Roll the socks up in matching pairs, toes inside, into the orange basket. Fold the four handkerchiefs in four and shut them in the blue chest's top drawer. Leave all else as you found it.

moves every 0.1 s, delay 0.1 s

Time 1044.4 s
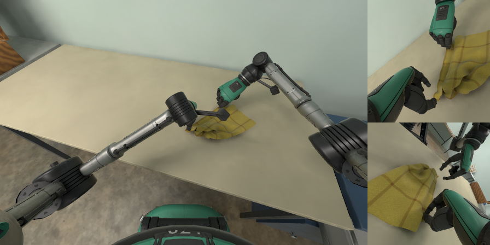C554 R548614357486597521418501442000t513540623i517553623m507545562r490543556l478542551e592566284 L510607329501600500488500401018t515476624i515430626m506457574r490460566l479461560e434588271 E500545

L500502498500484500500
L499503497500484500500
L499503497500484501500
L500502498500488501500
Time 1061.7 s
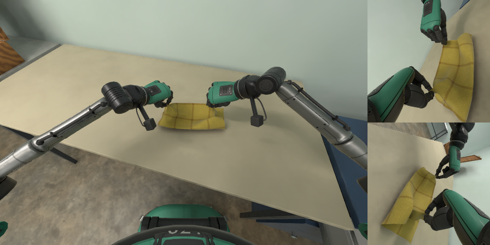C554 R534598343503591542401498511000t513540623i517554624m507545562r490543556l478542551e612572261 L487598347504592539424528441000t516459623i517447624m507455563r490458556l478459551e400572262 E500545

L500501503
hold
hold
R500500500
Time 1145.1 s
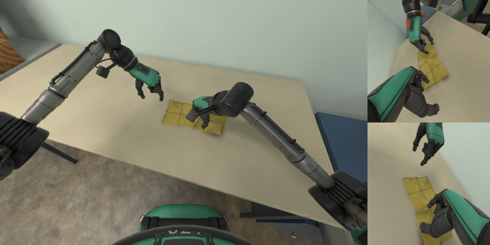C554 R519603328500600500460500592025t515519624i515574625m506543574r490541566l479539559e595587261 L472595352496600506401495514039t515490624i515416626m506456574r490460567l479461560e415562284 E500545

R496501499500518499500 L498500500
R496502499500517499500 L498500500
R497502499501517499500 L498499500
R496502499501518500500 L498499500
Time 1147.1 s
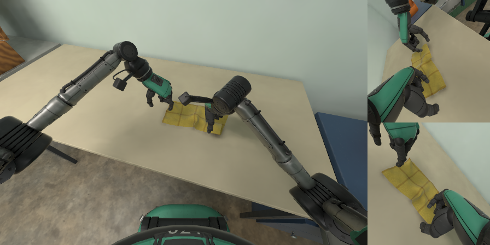C554 R528602323500598481501519598025t515519624i515574625m506543574r490541566l479539559e587591261 L483600344486599508402485514039t515490624i515416626m506456574r490460567l479461560e415565283 E500545

R506510497 L508514494501500501500
R501516498 L503516497
R501516499 L502516498500500500500
R501513499 L501513498
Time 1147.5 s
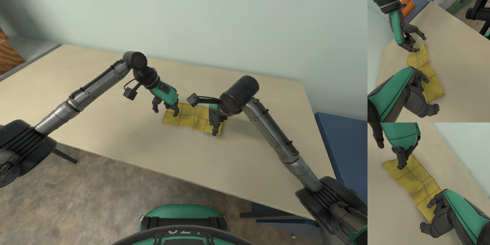C554 R532605321501597476497524597025t515519624i515574625m506543574r490541566l479539559e589591259 L487605340484598508402483514039t515490624i515416626m506456574r490460567l479461560e416567282 E500545

R501509500 L501509499
R500507500 L500506500
R500506499 L500506500
R500506499 L500506500
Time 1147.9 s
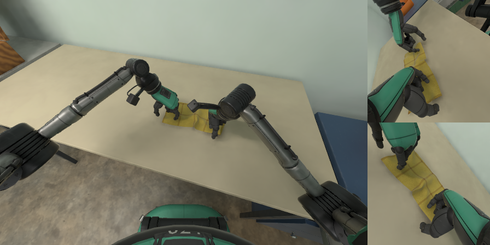C554 R532610321501597476497524597025t515519624i515574625m506543574r490541566l479539559e590592256 L487610340484598508402483514039t515490624i515416626m506456574r490460567l479461560e417569281 E500545

R500506500 L500505500
R500504500 L500503500
R500502500
hold
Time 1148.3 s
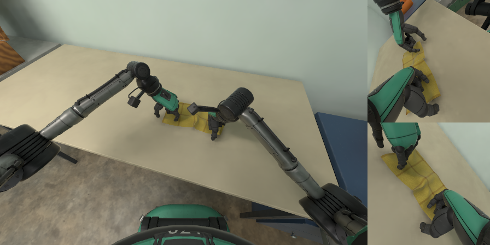C554 R532612321501597476497524597025t515519624i515574625m506543574r490541566l479539559e590592255 L487612340484598508402483514039t515490624i515416626m506456574r490460567l479461560e417569281 E500545

hold
L500501500
hold
R500501499
Li500499499
L499502500
Ri499501501
hold
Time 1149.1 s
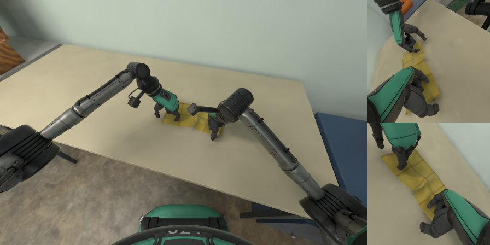C554 R532612321501597476497524597025t515519624i515574625m506543574r490541566l479539559e590592255 L487612340484598508402483514039t515490624i515416625m506456574r490460567l479461560e417569281 E500545

L500501500
R500502500 Li501500501
R501502500i500501500
R504502501
R507502502
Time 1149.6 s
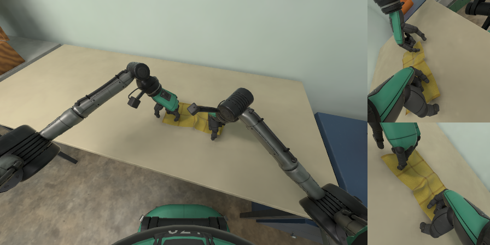C554 R532612322500597477497523597024t515519624i515574626m506543574r490541566l479539559e590592255 L487612340485598508402484514039t515490624i515416625m506456574r490460567l479461560e417569281 E500545

R509501503 L499502500
R509502503499501500500i499503500
R509502502 L499501500
R508502502i499504500
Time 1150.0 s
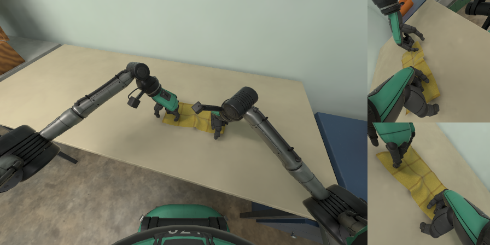C554 R535612323500597476498524597024t515519624i515573626m506543574r490541566l479539559e592591255 L487612340485598508402484514039t515490624i515416625m506456574r490460567l479461560e417570281 E500545

R509502502 L499502500
R509502503i499505500 L499502500500500502500i500499500
R509502503499500499500
R507502503i499505500
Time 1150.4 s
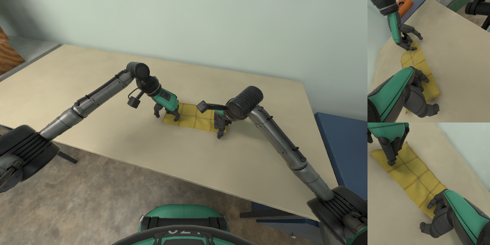C554 R538612324500597476498524597024t515519624i515573625m506543574r490541566l479539559e594591254 L487612340484598508402483513040t515490624i515415625m506456574r490460567l479461560e417569281 E500545

R505501502 L499502501
R502501501499501500500i499505501 Li501501501
Ri499505501
hold
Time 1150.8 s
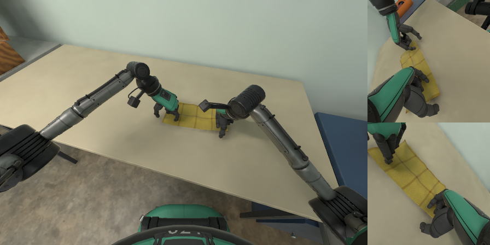C554 R540612324501597475498525597024t515519624i515574625m506543574r490541566l479539559e595590254 L487612340484598508402483514040t515490624i515415626m506456574r490460567l479461560e417569281 E500545

R501500500 L499500500
R501494500 L499495500i501502500
R501488501 L500490500
R500484501500499500500i501500500 L501487500i500501499
R495486501502500500500t500501500i501499500 L499487501499500500500i499499499
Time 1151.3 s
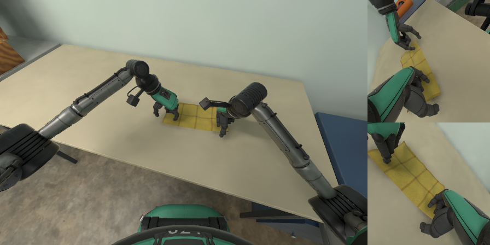C554 R540610324501597475498525597027t515519624i514578626m506543574r490541566l479539559e594590255 L486610340483598508403482513039t515490624i516416626m506456574r490460567l479461560e417569281 E500545

R486491502505503500500t500506499i501493499m500500499 L496489505499500498500
R478497503508505500500t500501500i500498500m499500500 L493491508499500496500
R474499504510506499500t500502500i500497500 L492493509499500496500
R474500504511506499500t500498500m500500501 L492492509499500496500
